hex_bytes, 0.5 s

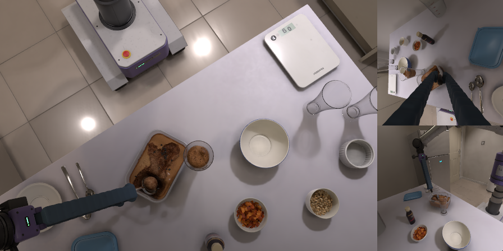R -183 838 -40, 49 86 15, -80 51 -31, 20. Camera 985, 0 98 18, 100 0 0

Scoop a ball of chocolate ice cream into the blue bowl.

7F66F77B96E67D9A4EFFE
